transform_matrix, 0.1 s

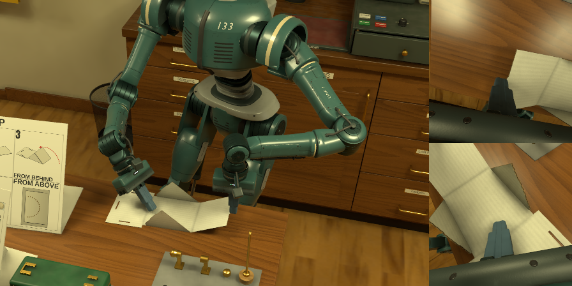R 488 77 17, 2 66 -75, 100 -1 1, 0. L 390 291 58, -1 1 -100, 43 -90 -2, 0. Base. Camera 1415 916 1202, -66 -44 -61, -58 82 3
right matrix: 0.001 1.000 0.018 0.488 0.755 -0.013 0.655 0.077 0.656 0.013 -0.755 0.017; gripper: 0.000
left matrix: 0.903 0.429 -0.010 0.390 0.429 -0.903 0.014 0.291 -0.004 -0.017 -1.000 0.058; gripper: 0.000
base: 0.000 0.000 0.000

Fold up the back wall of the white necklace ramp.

right matrix: 0.008 1.000 0.008 0.486 0.758 -0.011 0.652 0.079 0.652 0.001 -0.758 0.008
left matrix: 0.907 0.419 0.036 0.405 0.420 -0.902 -0.096 0.261 -0.008 0.102 -0.995 0.083
